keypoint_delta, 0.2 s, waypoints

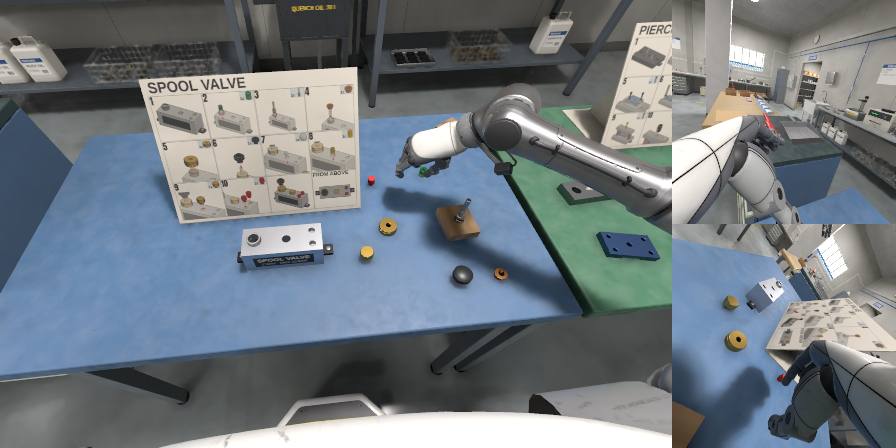R 180 502 505, -5 95 32, -100 -4 -3, 28, tips 14 20 134, 16 81 135, 7 47 80, -11 43 72. L -546 248 233, -14 66 74, 98 18 3, 104, tips 9 10 133, 25 -112 135, 6 -113 135, -11 -113 131. Base. Head -6 54. Camera 579, 0 81 59, 100 0 0

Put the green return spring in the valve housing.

R524505544513500497504499508t501500500m500500499r500500500 L500500500 B500500500 E501500
